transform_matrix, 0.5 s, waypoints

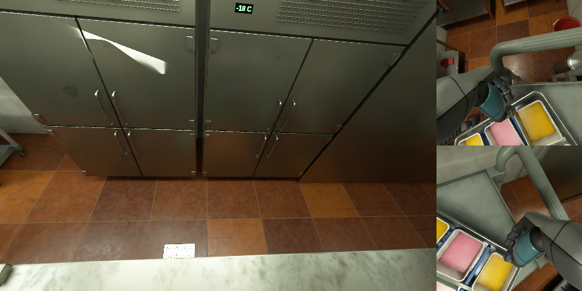R 603 -570 77, -18 58 -79, 22 -76 -61, 14, tips 21 41 153, 30 75 155, 5 75 154. L 623 93 81, 17 -58 -80, 21 -77 60, 16, tips 21 -40 153, 29 -76 154, 6 -76 154. Base. Camera -1136 -2519 1108, 61 -25 -75, -28 -96 9
right matrix: 0.960 0.216 -0.179 0.603 0.280 -0.761 0.585 -0.570 -0.010 -0.611 -0.791 0.077; gripper: 0.014; thumb: 0.021 0.041 0.153; index: 0.030 0.075 0.155; middle: 0.005 0.075 0.154
left matrix: 0.963 0.211 0.167 0.623 0.269 -0.770 -0.579 0.093 0.007 0.602 -0.798 0.081; gripper: 0.016; thumb: 0.021 -0.040 0.153; index: 0.029 -0.076 0.154; middle: 0.006 -0.076 0.154
base: 0.000 0.000 0.000

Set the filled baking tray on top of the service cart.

right matrix: 0.961 0.210 -0.180 0.600 0.277 -0.760 0.589 -0.570 -0.013 -0.615 -0.788 0.030; index: 0.030 0.075 0.154
left matrix: 0.959 0.227 0.170 0.622 0.284 -0.786 -0.550 0.092 0.009 0.575 -0.818 0.034; gripper: 0.017; thumb: 0.021 -0.039 0.153
